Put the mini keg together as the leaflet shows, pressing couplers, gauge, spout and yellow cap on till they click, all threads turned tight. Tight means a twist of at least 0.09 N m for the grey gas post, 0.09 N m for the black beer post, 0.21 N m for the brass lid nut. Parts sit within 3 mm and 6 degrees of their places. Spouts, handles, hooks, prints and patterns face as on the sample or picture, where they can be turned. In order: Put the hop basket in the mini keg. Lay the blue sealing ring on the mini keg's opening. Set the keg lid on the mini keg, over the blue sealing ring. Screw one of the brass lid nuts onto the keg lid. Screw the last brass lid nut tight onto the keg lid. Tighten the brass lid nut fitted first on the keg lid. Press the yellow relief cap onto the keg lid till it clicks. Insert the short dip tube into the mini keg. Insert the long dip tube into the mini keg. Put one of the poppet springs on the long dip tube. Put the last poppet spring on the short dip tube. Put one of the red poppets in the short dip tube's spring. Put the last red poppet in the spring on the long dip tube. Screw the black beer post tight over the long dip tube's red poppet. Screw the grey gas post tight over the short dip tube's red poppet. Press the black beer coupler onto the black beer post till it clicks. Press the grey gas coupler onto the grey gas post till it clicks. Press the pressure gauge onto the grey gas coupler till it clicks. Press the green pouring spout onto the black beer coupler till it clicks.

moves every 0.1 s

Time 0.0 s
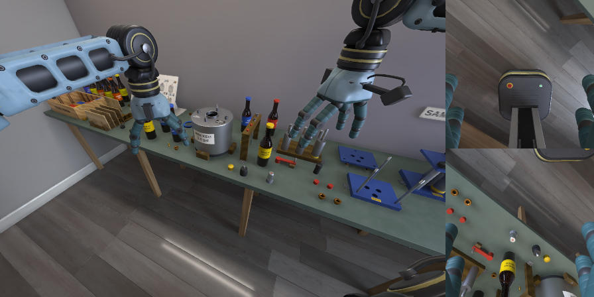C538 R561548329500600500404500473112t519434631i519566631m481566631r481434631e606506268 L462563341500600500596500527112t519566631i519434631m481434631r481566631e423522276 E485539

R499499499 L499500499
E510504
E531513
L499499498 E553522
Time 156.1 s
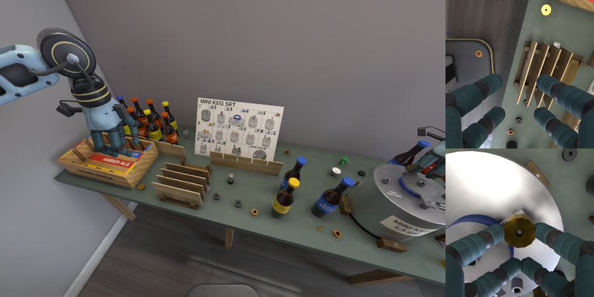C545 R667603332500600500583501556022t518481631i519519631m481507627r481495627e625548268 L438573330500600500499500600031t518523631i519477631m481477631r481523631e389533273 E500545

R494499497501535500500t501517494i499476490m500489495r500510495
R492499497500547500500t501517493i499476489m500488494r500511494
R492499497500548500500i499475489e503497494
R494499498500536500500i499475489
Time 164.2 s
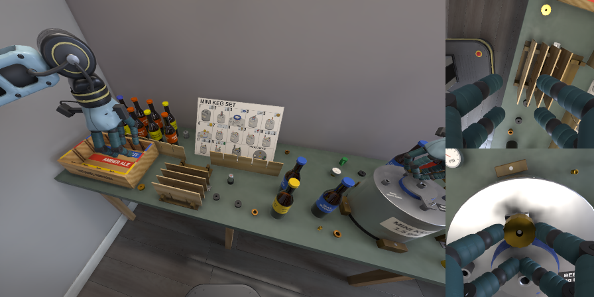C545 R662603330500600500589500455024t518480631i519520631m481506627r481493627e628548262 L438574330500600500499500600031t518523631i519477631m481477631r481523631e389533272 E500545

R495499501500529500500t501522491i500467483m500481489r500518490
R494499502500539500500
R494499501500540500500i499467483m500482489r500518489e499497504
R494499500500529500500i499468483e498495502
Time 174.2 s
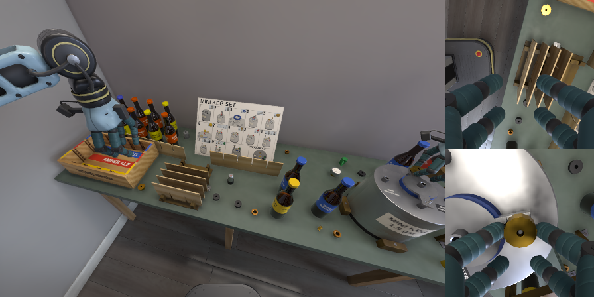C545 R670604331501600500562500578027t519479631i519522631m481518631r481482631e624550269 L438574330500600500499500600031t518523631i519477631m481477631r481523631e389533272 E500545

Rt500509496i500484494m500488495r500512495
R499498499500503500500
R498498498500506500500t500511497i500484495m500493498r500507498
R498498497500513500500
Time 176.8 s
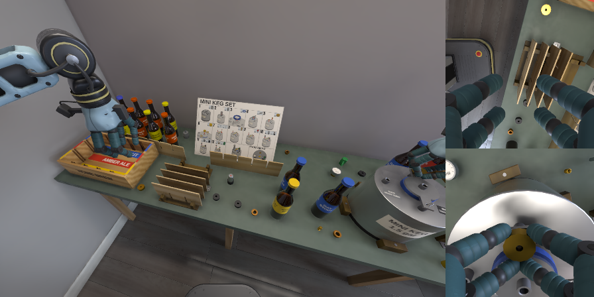C545 R664603331501600501581500442012t519485629i519513628m481507627r481493627e627551263 L438574330500600500499500600031t518523631i519477631m481477631r481523631e389533272 E500545

Rt500505499i500492498
R497501497t499505498
hold
R497501496499500500500i500494498
hold
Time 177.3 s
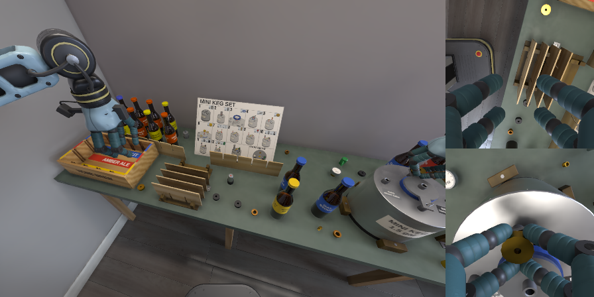C545 R664603331500600501577500436009t519486629i519511628m481507627r481493627e627551263 L438574330500600500499500600031t518523631i519477631m481477631r481523631e389533272 E500545

hold
Rt500507499i500491498m500495499r500505499
hold
Rt500506498i500493498m500497499r500503499
Rt500500499i500500501m500504501r500496501
Rt500495501i500508502m500512503r500489503
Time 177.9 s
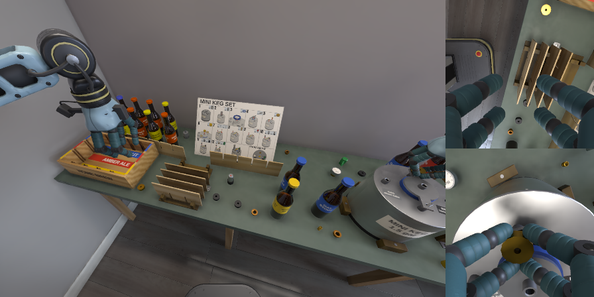C545 R664603331501600500577500436010t519485629i519511628m481508628r481492628e627551263 L438574330500600500499500600031t518523631i519477631m481477631r481523631e389533272 E500545

Rt500493502i500510503m500514504r500487504
Rt499493502i500510503m500511503
Rt499495501i500505501r500494501
Rt499495500i500506500m500506500r500494500
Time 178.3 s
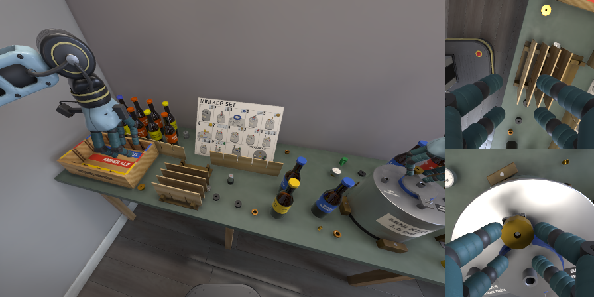C545 R663603331500600500577500436028t519477632i519521631m481520631r481480631e627551263 L438574330500600500499500600031t518523631i519477631m481477631r481523631e389533272 E500545

Ri500504500r500495500
Ri500502500
Rt500501500
Rt500499500i500504500m500504500r500496500
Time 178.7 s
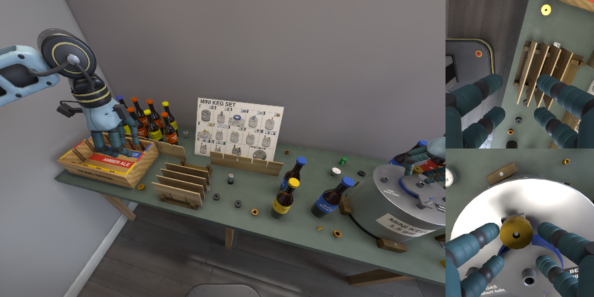C545 R663603331500600500577500436034t518474632i519524631m481524631r481476631e627551263 L438574330500600500499500600031t518523631i519477631m481477631r481523631e389533272 E500545

Rr500496500
Ri500503500
hold
Rt500496500i500504500m500504500r500496500
Rm500504500r500496500
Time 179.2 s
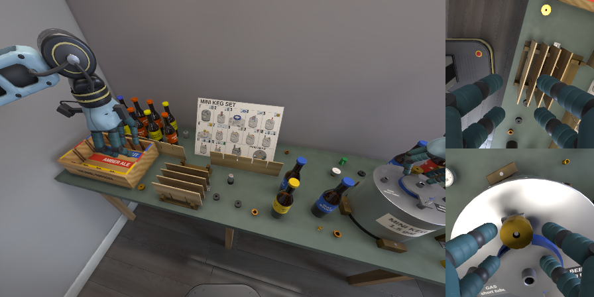C545 R664603331500600500577500436040t518472632i519528631m481528631r481472631e627551263 L438574330500600500499500600031t518523631i519477631m481477631r481523631e389533273 E500545

hold
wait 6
R500500499
hold
hold
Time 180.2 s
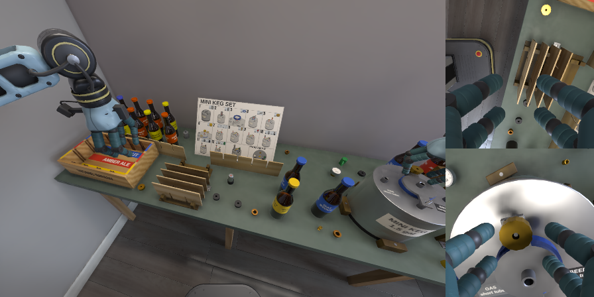C545 R664604331500600500577500436046t518469632i519531631m481531631r481469631e627551263 L438574330500600500499500600031t518523631i519477631m481477631r481523631e389533272 E500545

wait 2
R497498498
R495498498t500506500i500495500m500495500r500505500
R496499498500498500500
R497499498500495500500i500495500m500495500r500505500
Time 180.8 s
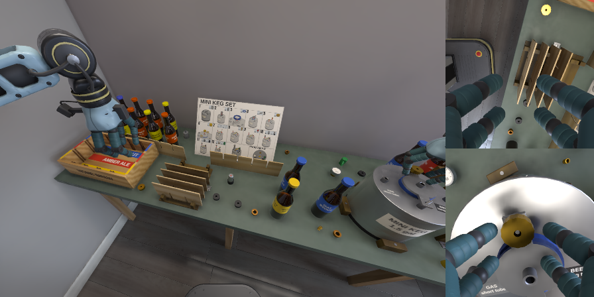C545 R663604331500600500577500437039t518473632i519528631m481528631r481472631e627551263 L438574330500600500499500600031t518523631i519477631m481477631r481523631e389533273 E500545

R500499498500489500500t500505499i500493499m500494499r500506499
R501499497500481500500t500500499i500499500m500499500r500502500
R504499497500466500500t500499500
R506499496500453500500r500499500
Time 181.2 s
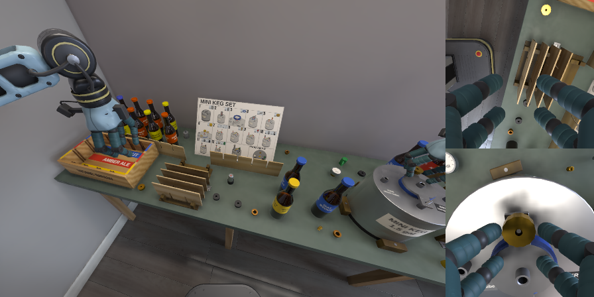C545 R664604330500600500589499454034t518475631i519525631m481525631r481475631e628551262 L438574330500600500499500600031t518523631i519477631m481477631r481523631e389533272 E500545

R508499497500444500500i500501500
R508499498500440500500
R509499500500439500500
R508499502500439500500
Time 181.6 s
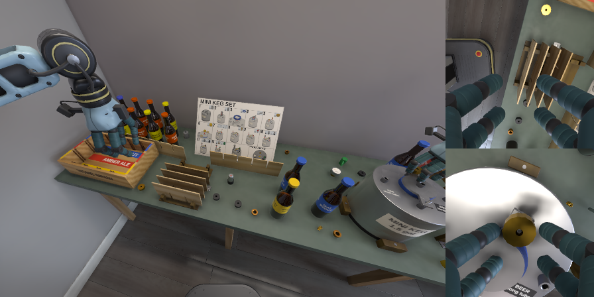C545 R667604330500600500598500520035t518474631i519526631m481526631r481475631e627551264 L438574330500600500499500600031t518523631i519477631m481477631r481523631e389533273 E500545

R508499503500439500500
R505499503500442499500
R502499502500459499500
R500499501500478499500
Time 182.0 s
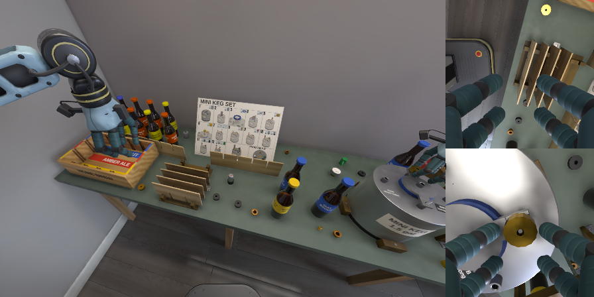C545 R669604331501600500565500576035t518474631i519526631m481526631r481475631e625551268 L438574330500600500499500600031t518523631i519477631m481477631r481523631e389533272 E500545

hold
hold
hold
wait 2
R499499500t500507500i500494500m500494500r500505500
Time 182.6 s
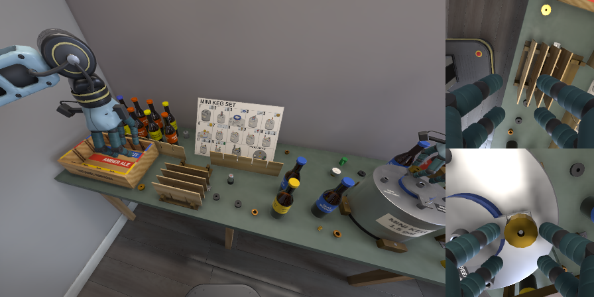C545 R669604331501600500560500580035t518475631i519526631m481525631r481475631e625551268 L438574330500600500499500600031t518523631i519477631m481477631r481523631e389533272 E500545

Rt500503500i500498500m500498500r500501500
Rt500505498i500492498m500492498r500508498
Rt500506500i500495500m500495500r500504500
Rt500505500
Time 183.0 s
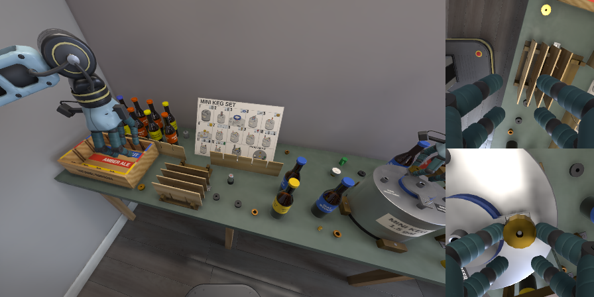C545 R669604332501600500560500580025t518480631i519521631m481519630r481481630e625551269 L438574330500600500499500600031t518523631i519477631m481477631r481523631e389533272 E500545

R499498499501500500500t500499500i500501500m500497501r500503501
Rm500496501r500503501
Rm500496500r500504500
Rt500504499i500495499m500497499r500502499
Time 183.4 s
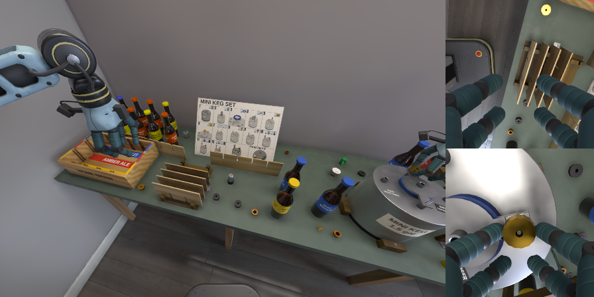C545 R669604332501600500560499580027t518478631i519522631m481515631r481484631e625551268 L438574330500600500499500600031t518523631i519477631m481477631r481523631e389533272 E500545

Rt500508498i500489497m500492497r500508497
Rt500512497i500484495m500487494r500513495
Rt500512496i500484494m500488494r500512495
R499499499500501500500t500512496i500483494r500509496
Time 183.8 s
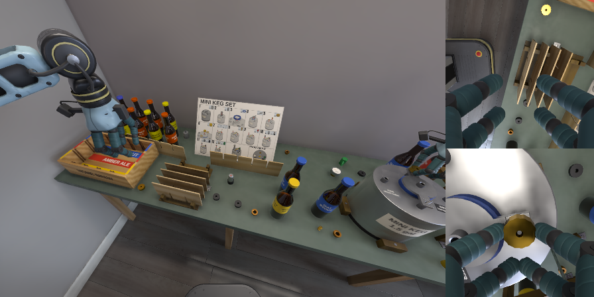C545 R669604332501600500560499580023t518481631i519520631m481506627r481493627e625551268 L438574330500600500499500600031t518523631i519477631m481477631r481523631e389533273 E500545

R499499499500503500500m500495498r500505498
R499499498500506500500
R499499498500512500500
R498499497500517500500
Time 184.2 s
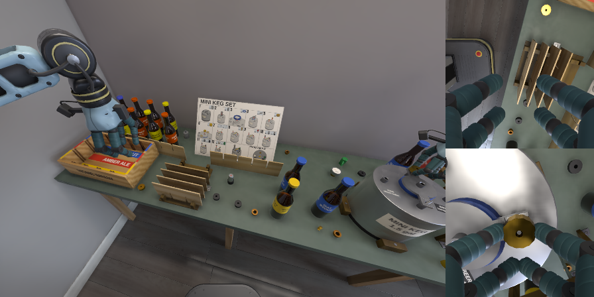C545 R669604332501600500567499574022t518481631i519519631m481506627r481493627e625551268 L439574330500600500499500600031t518523631i519477631m481477631r481523631e389533273 E500545

R498499497500514500500
hold
hold
hold
R500499499500501500500
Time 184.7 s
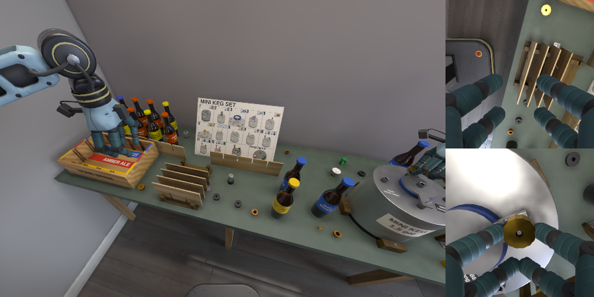C545 R669604331501600500574499568022t518481631i519519631m481506627r481493627e625551267 L439574330500600500499500600031t518523631i519477631m481477631r481523631e389533272 E500545

hold
hold
hold
R497499497501520500500
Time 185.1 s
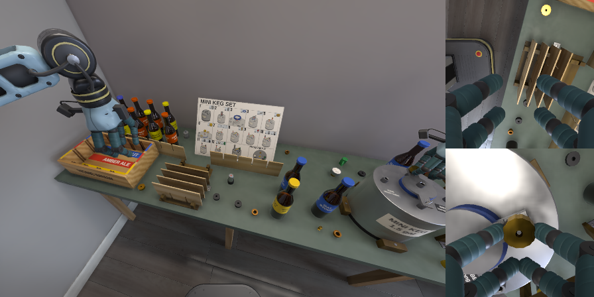C545 R669604331501600500574499567022t518481631i519519631m481506627r481493627e625551268 L439574330500600500499500600031t518523631i519477631m481477631r481523631e389533272 E500545

R494499496501539500500
R492499495501554500500
R491499496500558500500
R490499498500560500500
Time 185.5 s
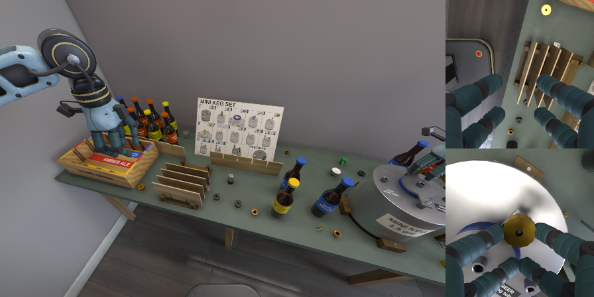C545 R667604330501600500597499522023t517480631i519520631m481506627r481493628e627552264 L438574330500600500499500600031t518523631i519477631m481477631r481523631e389533273 E500545

R490499500500560500500e502497496 Le501500501
R490499503501560500500
R491499505501557500500
R494499504501541500500
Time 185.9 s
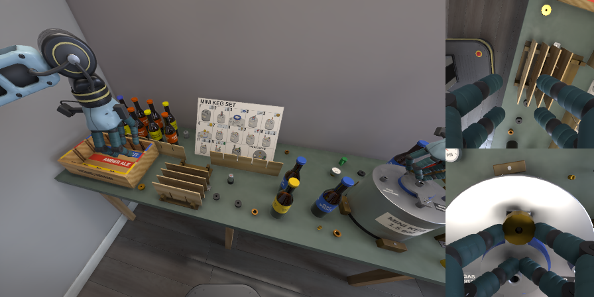C545 R664603331501600500589499455023t517481631i519519631m481506627r481493628e628551263 L439574330500600500499500600031t518523631i519477631m481477631r481523631e390533273 E500545

R496499502
hold
hold
R500499501500501500500i499482494
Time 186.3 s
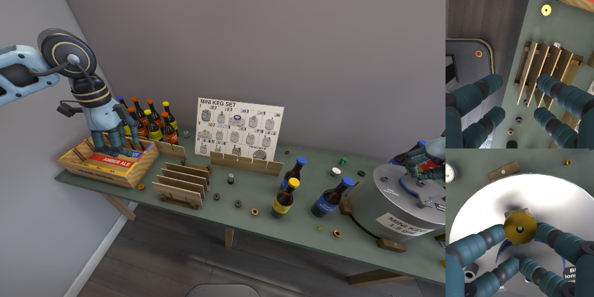C545 R663603331501600500579499439022t517482630i519520631m481506627r481493628e628551263 L439574330500600500499500600031t518523631i519477631m481477631r481523631e389533273 E500545

Ri499482494
Ri499482494
Rt501510497i498482493
Ri498482493
R499499502501509500500t501514495i498476490m500490495r500511495
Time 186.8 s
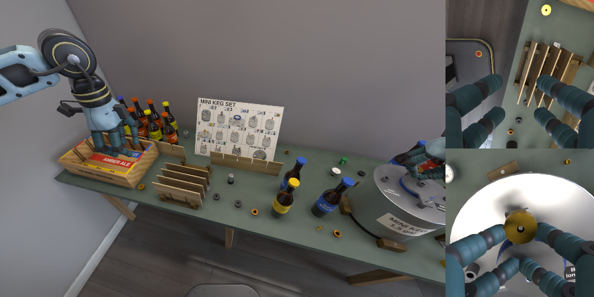C545 R663603331501600500579499439022t517482630i519520631m481506627r481493628e628551263 L439574330500600500499500600031t518523631i519477631m481477631r481523631e389533273 E500545

R497499504501525500500i498474489m500488494r500512494
R495499506501540500500i498474489
R495499508501548500500t502514495i498475489
R497499507501542500500i498475489
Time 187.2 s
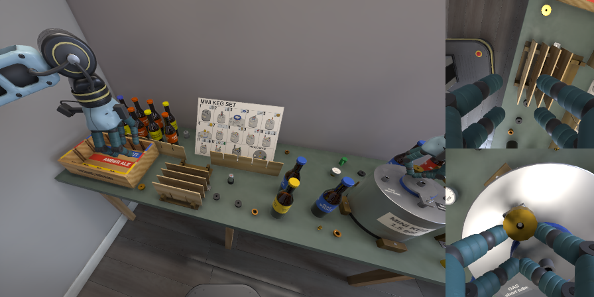C545 R661603332501600500551500414019t517483630i519519631m481505627r481494627e627551264 L439574330500600500499500600031t518523631i519477631m481477631r481523631e390533273 E500545

R499500505501527500500i498475489
Ri498479490
Ri498479490
Ri498480490
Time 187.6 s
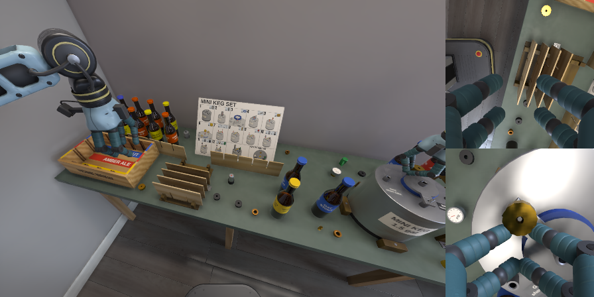C545 R661603333500600500530500405014t518485630i519515630m481505627r481494627e628551264 L439574330500600500499500600031t518523631i519477631m481477631r481523631e390533273 E500545

Ri497480491
Rt501509496i498484493m500491495r500509495
Rt500503499i499494498m500496498r500504498
Rt500499500i500501500m500501500r500499500
Rt500497500i500503500m500503500r500497500
Rt501497500i500502500m500503500r500497500
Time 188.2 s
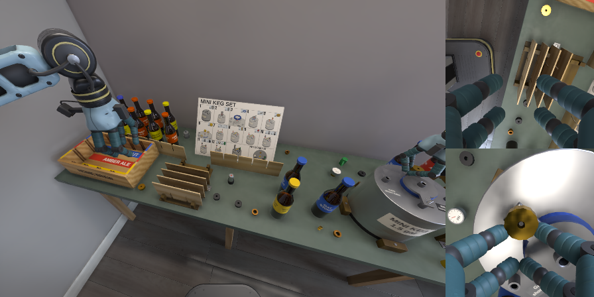C545 R661603333500600500530500404023t517482630i519521631m481507627r481491628e627551264 L439574330500600500499500600031t518523631i519477631m481477631r481523631e390533273 E500545

hold
Rt501496500i500501499m500508501r500492501
Rt501494500i500503499m500512502r500489502
R500499499t501494501i500504500m500512503r500489503
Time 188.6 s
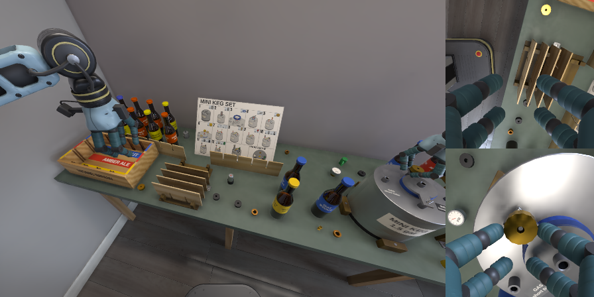C545 R661604333501600501530500404031t518477630i519524630m481516629r481483629e627551264 L438574330500600500499500600031t518523631i519477631m481477631r481523631e389533273 E500545

Rt500498500i500504500m500509502r500492502
Rt500496501i500505501m500510502r500491502
Rt500497500i500502501r500493501
hold
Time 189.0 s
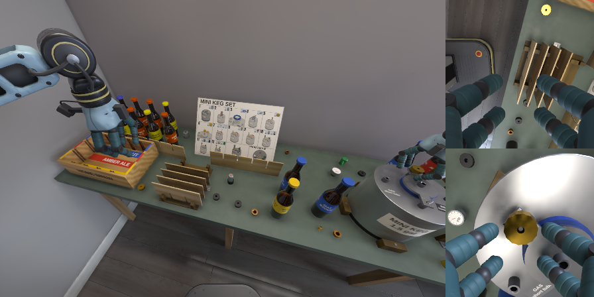C545 R661603333501600501530500405039t519473631i519528631m481526631r481474631e627551264 L438574330500600500499500600031t518523631i519477631m481477631r481523631e389533272 E500545

hold
Rt500496500i500504500m500505500r500495500
hold
hold
Rm500504500
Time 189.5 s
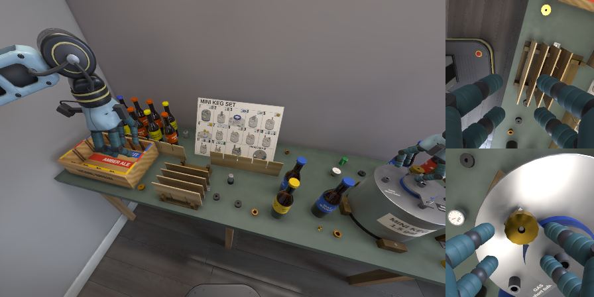C545 R661603333501600501530500405047t519469631i519531631m481529631r481469631e627551264 L438574330500600500499500600031t518523631i519477631m481477631r481523631e389533272 E500545

Rm500504500
Rm500505501
hold
Rm500506501
hold
Rm500507500
hold
R500499498m500508500
R502499497m500508501
R503499497t500505500i500495500m500498501r500505500
R502499497500498500500m500496501
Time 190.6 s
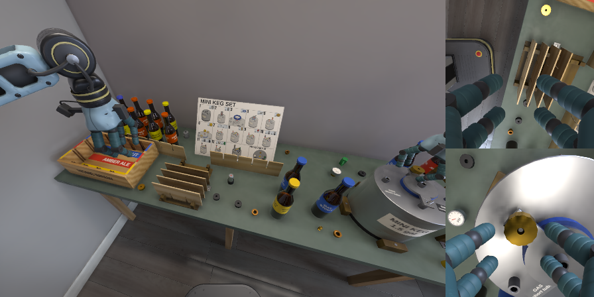C545 R662603333501600501530500405045t519470631i519531631m481529631r481470631e627551264 L439574330500600500499500600031t518523631i519477631m481477631r481523631e389533272 E500545

R501500497500493500500t500505500i500495500r500505500
R501500497500486500500t500504500i500494499m500494499r500506499
R501499495500474499500t500509498i500485496m500485496r500515496
R503499493500456499500t500500501i500499500m500501500r500501500
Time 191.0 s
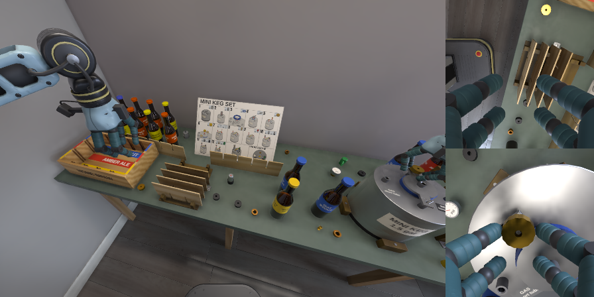C545 R662604332501600500549500413026t519478630i519520630m481518630r481481629e627551264 L438574330500600500499500600031t518523631i519477631m481477631r481523631e389533272 E500545

R505498492500442500500t500498501i500503501r500496501
R507499492499434500500t500496501i500506502
R509499494499431500500
R509499496500430500500i500501500
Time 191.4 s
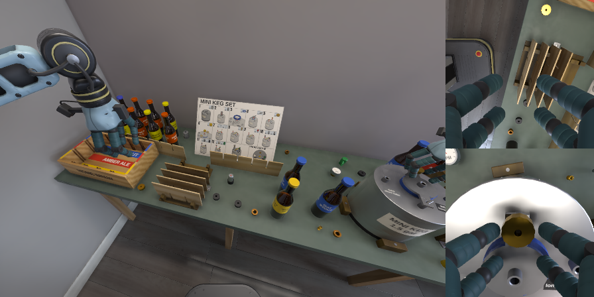C545 R665604330501600500592499461035t519474631i519525631m481525631r481475631e627552263 L438574330500600500499500600031t518523631i519477631m481477631r481523631e389533273 E500545

R510499498500430500500
R510499500500430500500
R509499502500430499500e493496515
R508499504500431499500t500501500
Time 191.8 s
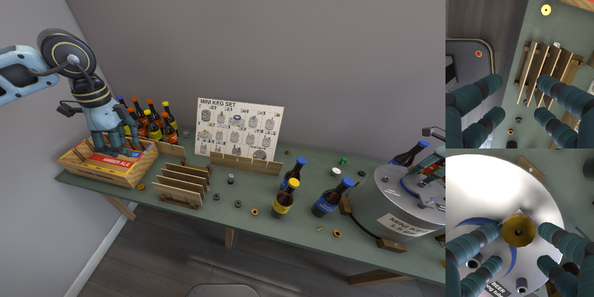C545 R669604331500600500586500550035t519474631i519525631m481525631r481475631e626552266 L438574330500600500499500600031t518523631i519477631m481477631r481523631e389533272 E500545

R505498504500447499500
R502498501500469499500
hold
hold
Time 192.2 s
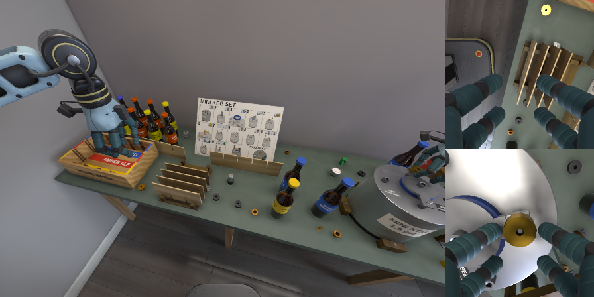C545 R670604332501600500562499578034t519475631i519525631m481525631r481475631e625551269 L438574330500600500499500600031t518523631i519477631m481477631r481523631e389533272 E500545

hold
R499499499500500500500
hold
hold
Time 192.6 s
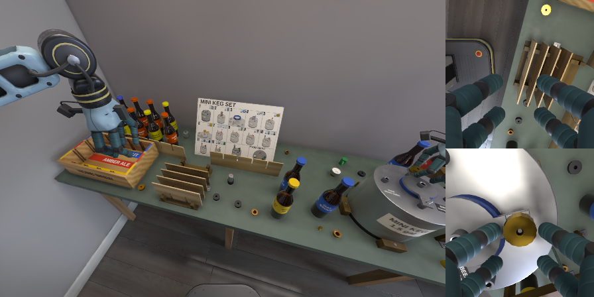C545 R670604332501600500562499578034t519475631i519525631m481525631r481475631e625551269 L438574330500600500499500600031t518523631i519477631m481477631r481523631e389533272 E500545

Rt500497500i500503500m500503500r500497500
hold
Ri500503500
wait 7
R498500499t500503499i500497499m500497499r500503499
R497500499500500501500t500506498i500492498m500492498r500508498
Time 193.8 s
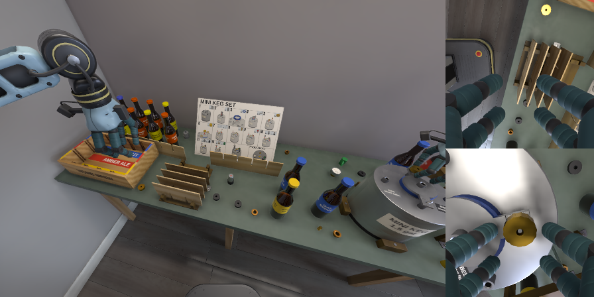C545 R670604332501600500562499578040t519472631i519528631m481528631r481472631e625551269 L438574330500600500499500600031t518523631i519477631m481477631r481523631e389533272 E500545

Rt500511500i500490500m500490500r500510500
Rt500511501i500489501m500489501r500510501
Rt500499501i500500501m500501501r500499501
Rt500500498i500494497m500498498r500502498
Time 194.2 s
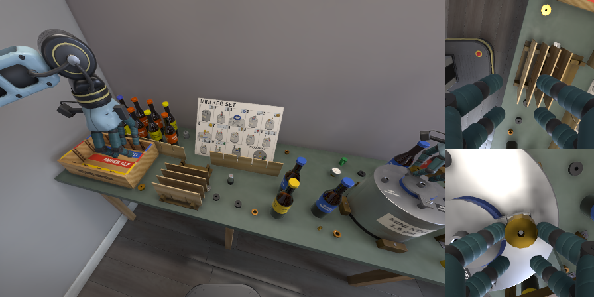C545 R670604332500600500562500578026t519480632i519522632m481518631r481482631e625551269 L438574330500600500499500600031t518523631i519477631m481477631r481523631e389533272 E500545

Rt500505496i500487494m500492496r500508496
Rt500508496i500485494m500488495r500512495
R499498499499503500500t500509497i500484495m500488496r500512496
R499498498499506500500t500510498m500493498r500507498
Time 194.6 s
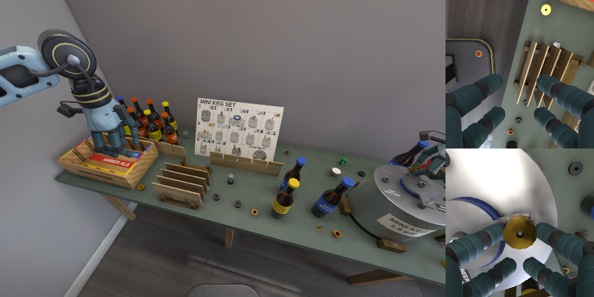C545 R670604332500600500563500578025t519480630i519521630m481509627r481490626e624551269 L438574330500600500499500600031t518523631i519477631m481477631r481523631e389533272 E500545

R498498498500512500500
R498498497500517500500t500506499i500490498m500504502r500496502
R498499497500514500500
Rt500507498i500490497m500503501r500497501
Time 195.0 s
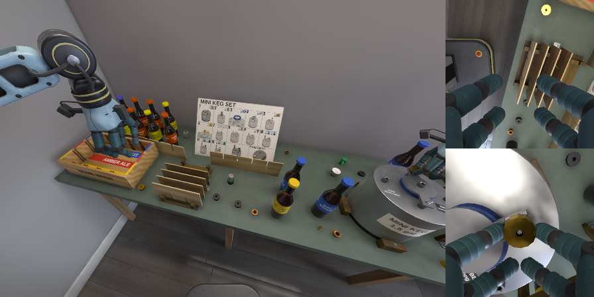C545 R669604331500600499574501567024t518480631i519520631m481509627r481490627e624551270 L438574330500600500499500600031t518523631i519477631m481477631r481523631e389533272 E500545

Ri500490497m500501500r500499500
Rt500508497i500488496m500498499r500502499
Rt500509497i500487496m500496499r500504499
Rt500510497i500486495m500496499r500504499
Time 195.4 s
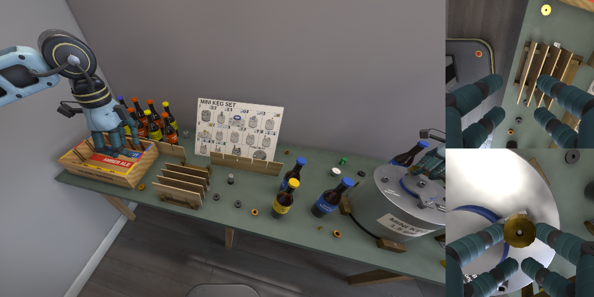C545 R669604331500600499575501566023t518480630i519520631m481508627r481492627e624551269 L438574330500600500499500600031t518523631i519477631m481477631r481523631e389533273 E500545

R497499498500511500500m500497499
R495499497500529500500
R492499496500546499500
R491498496500555499500
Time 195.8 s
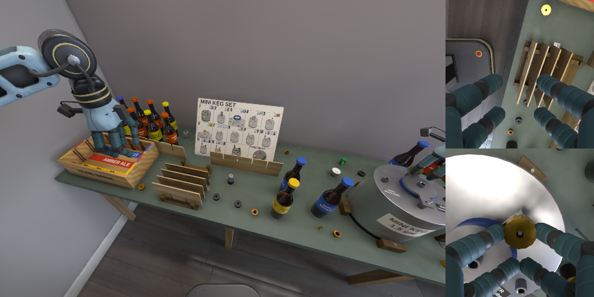C545 R668604331500600499593500536023t518481630i519520630m481507627r481493627e625551267 L438574330500600500499500600031t518523631i519477631m481477631r481523631e389533272 E500545

R490498497500559500500
R490499498500560500500
R491499499500560500500
R490499499500560500500
